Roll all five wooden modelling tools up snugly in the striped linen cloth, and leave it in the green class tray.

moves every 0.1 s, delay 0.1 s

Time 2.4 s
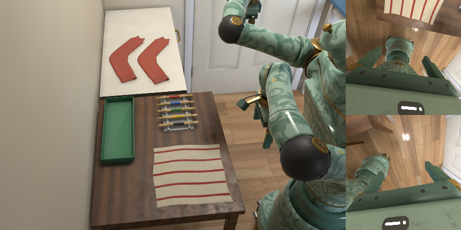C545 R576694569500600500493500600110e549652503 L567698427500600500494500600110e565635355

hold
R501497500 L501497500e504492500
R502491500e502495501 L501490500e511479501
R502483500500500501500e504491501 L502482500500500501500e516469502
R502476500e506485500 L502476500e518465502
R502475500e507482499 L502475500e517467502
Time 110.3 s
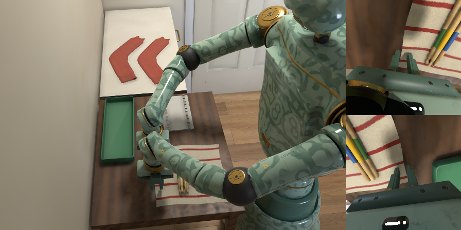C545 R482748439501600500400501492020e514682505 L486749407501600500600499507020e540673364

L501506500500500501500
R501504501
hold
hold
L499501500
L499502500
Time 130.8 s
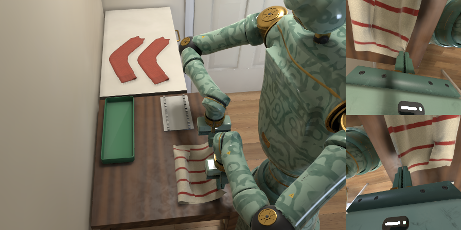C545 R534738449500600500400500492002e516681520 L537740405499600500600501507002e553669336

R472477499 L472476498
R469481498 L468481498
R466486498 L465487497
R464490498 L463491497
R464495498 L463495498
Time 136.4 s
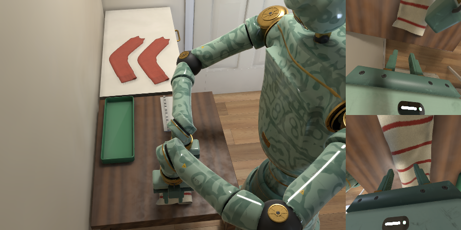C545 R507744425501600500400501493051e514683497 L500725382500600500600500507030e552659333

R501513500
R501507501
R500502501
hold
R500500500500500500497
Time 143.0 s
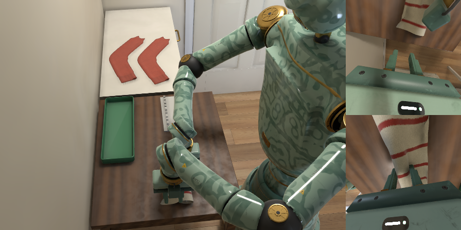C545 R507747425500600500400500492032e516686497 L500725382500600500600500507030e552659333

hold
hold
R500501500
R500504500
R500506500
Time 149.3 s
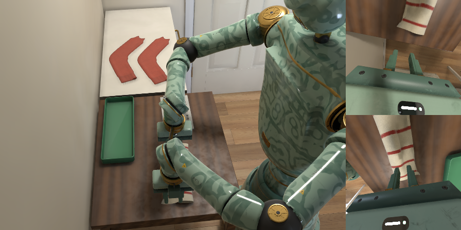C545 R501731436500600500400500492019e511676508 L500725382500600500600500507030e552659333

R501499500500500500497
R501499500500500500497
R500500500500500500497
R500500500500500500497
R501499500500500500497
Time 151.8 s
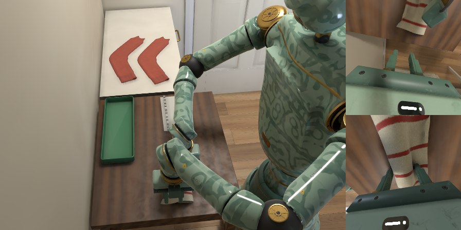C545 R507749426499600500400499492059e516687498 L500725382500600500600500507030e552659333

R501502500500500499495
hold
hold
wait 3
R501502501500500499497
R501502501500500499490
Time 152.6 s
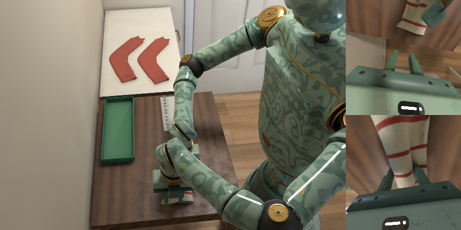C545 R507749426499600499400499492054e516687498 L500725382500600500600500507030e552659333

hold
R502502500501500499509
hold
hold
hold
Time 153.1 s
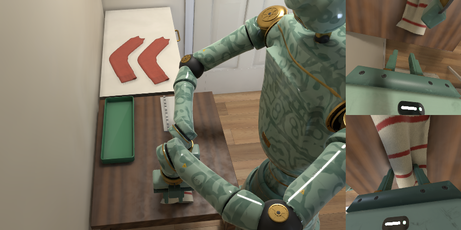C545 R507749426499600500400499492053e516687498 L500724382500600500600500507030e552659333

R501502501500500499495
hold
hold
hold
R501502501500500499494
hold
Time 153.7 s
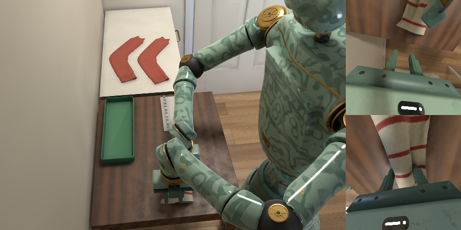C545 R507749426499600500400499492048e516687498 L500725382500600500600500507030e552659333

hold
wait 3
R501502501500500500494
hold
hold
hold
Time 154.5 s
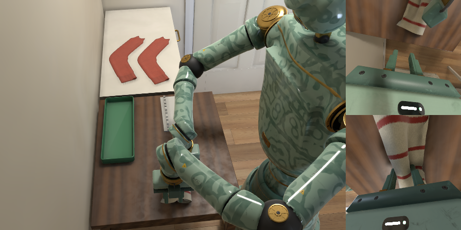C545 R507749426499600500400499492036e516687498 L500725382500600500600500507030e552659333

R502502500500500499495
hold
hold
hold
R501502501501500499494
hold
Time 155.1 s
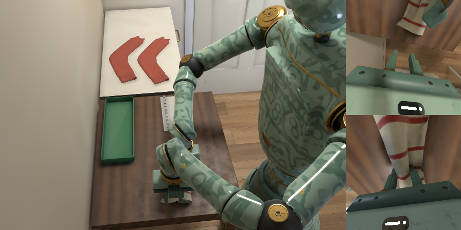C545 R507749426499600499400499492032e516687498 L500725382500600500600500507030e552659333

hold
hold
R502502501500500499495
hold
R501502501500501499494
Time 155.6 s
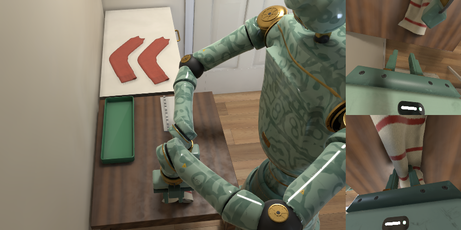C545 R507749426499600500400499492025e516687498 L500725382500600500600500507030e552659333

hold
R501502501500500500500
hold
hold
hold
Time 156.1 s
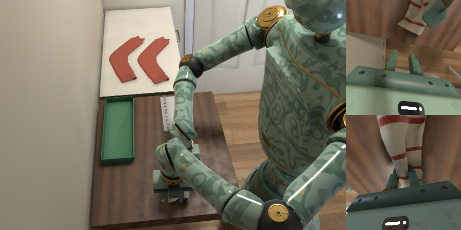C545 R507749426499600500400499493025e516687498 L500725382500600500600500507030e552659333

hold
R501501501500500499507
R501499501
R500497500
R500496500
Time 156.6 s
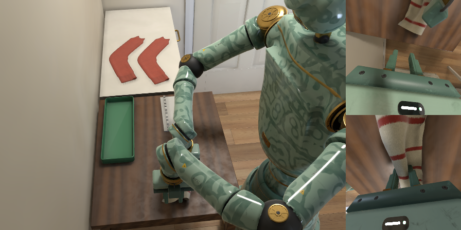C545 R507749426500600500400500493025e516687498 L500725382500600500600500507030e552659333

R500496500
R500495500
hold
hold
hold
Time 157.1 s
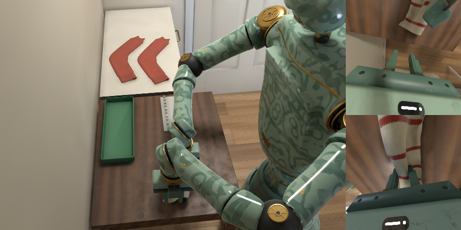C545 R507747426500600500400500493025e516686498 L500724382500600500600500507030e552659333

hold
hold
hold
hold
hold
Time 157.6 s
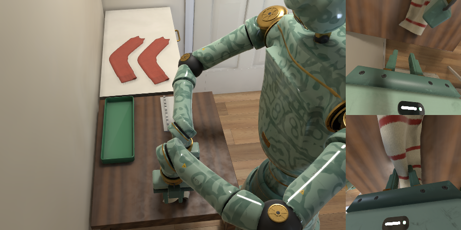C545 R507747426500600500400500493025e516686498 L500725382500600500600500507030e552659333

hold
hold
hold
hold
hold
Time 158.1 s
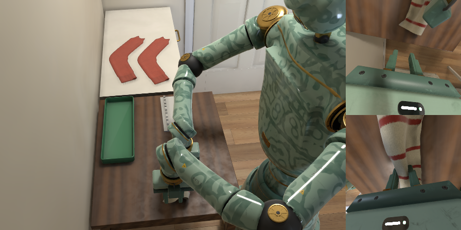C545 R507747426500600500400500493025e516686498 L500725382500600500600500507030e552659333

hold
hold
hold
hold
R499489504
R496477508
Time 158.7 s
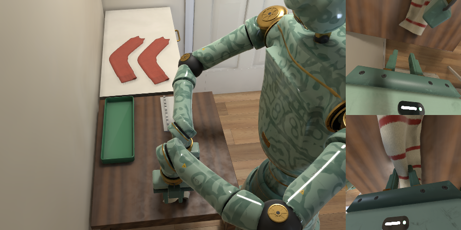C545 R507747426500600500400500493025e516686498 L500725382500600500600500507030e552659333

R494471511
R493471513
R489475520
R484480529
R479488536e501494531
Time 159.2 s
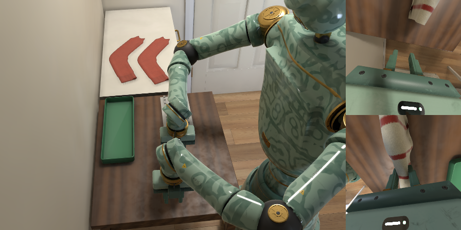C545 R502733434500600499400500492025e512677506 L500725382500600500600500507030e552659333

R477495540500499500500
R476499542
R476500542
R476500542
R477499541501499500500
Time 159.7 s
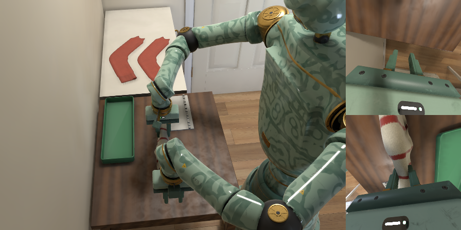C545 R489731456500600499400500491025e514675523 L500725382500600500600500507030e552659333

R476499542
R477499541
R479499537500500501500
R484499529
R491499517
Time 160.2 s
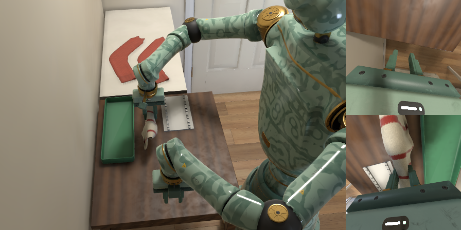C545 R477731477500600500400500490025e518673536 L500725382500600500600500507030e552659333

hold
hold
hold
hold
hold
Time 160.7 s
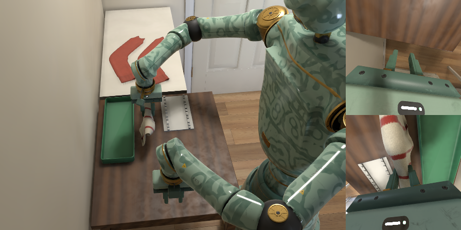C545 R475731480500600500400500490025e519672538 L500725382500600500600500507030e552659333

hold
hold
hold
hold
hold
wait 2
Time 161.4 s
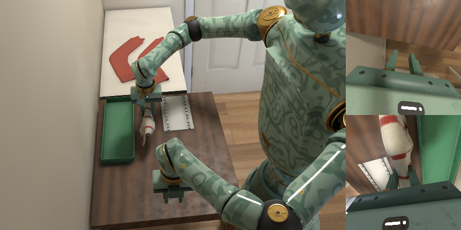C545 R475731480500600500400500490025e519672538 L500725382500600500600500507030e552659333

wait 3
R489505499
R478510498
R472511497
R470510497
R470509497
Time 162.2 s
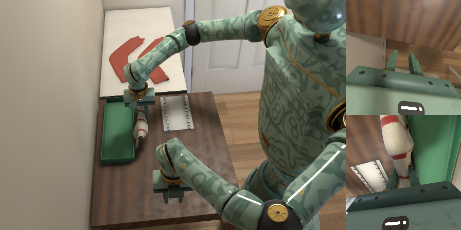C545 R467734479501600500400501490025e517674532 L500725382500600500600500507030e552659333

R472509498
R475511498
R478513498
R482515499
R484514499
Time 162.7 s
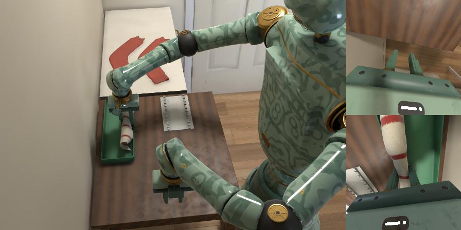C545 R453741477501600500400501490025e513676518 L500725382500600500600500507030e552659333

R484509499
R484505499
R489505499
R495507499
R498505500
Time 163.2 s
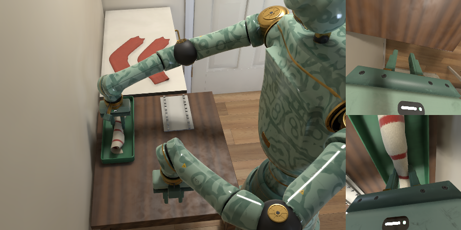C545 R445746477501600500400501490025e511675503 L500725382500600500600500507030e552659333

hold
R500501501500500500507
hold
hold
hold
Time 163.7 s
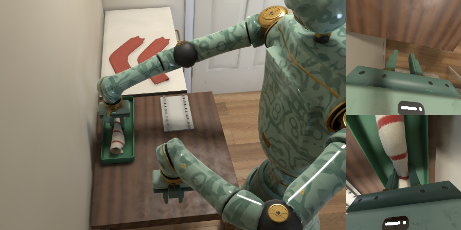C545 R444747477500600500400500490026e511675501 L500725382500600500600500507030e552659333

R501500500500500500510
R501500500500500500506
hold
hold
hold
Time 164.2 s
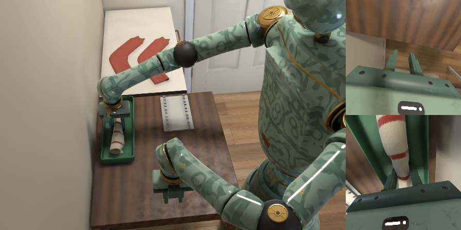C545 R444748477500600500400500490032e511676501 L500725382500600500600500507030e552659333

R500500500
R500500500500500500503
hold
R501500500500500500504
hold
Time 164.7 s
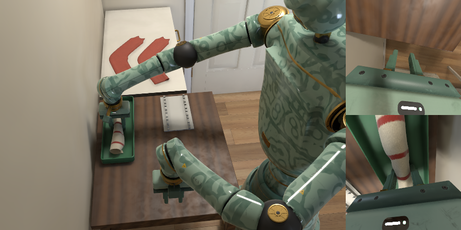C545 R444748477500600500400500490035e511675501 L500725382500600500600500507030e552659333

R500500501500500500504
hold
R501498500500500500509
R501497499
R500494500
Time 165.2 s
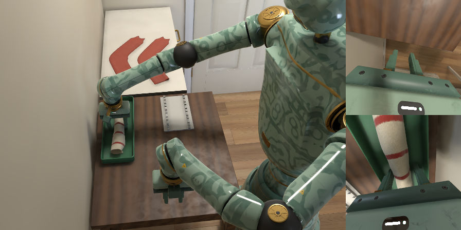C545 R444748477500600500400500490052e511675501 L500725382500600500600500507030e552659333

R500485500
R501475500
R504465500
R509460500500500500503
R518460501
